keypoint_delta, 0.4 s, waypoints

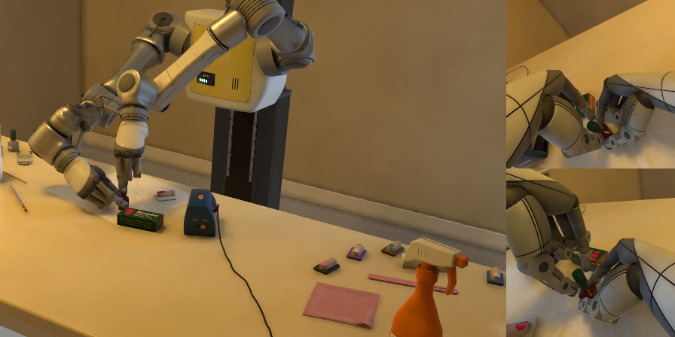R -258 617 1506, 79 59 16, 20 0 -98, 6, tips 16 36 133, 17 68 135, 7 48 67, -11 46 60. L -257 575 1504, 0 100 1, -9 -1 100, 12, tips 15 -31 134, 16 -71 135, 7 -46 80, -11 -44 71. Camera 637, 3 32 95, 100 -8 0

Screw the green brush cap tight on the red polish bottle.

R500503500501500495498500507t501532486i506466483m500500500r500500500 L500500502501500490500500507t501494500i501508500m500500500r500500499
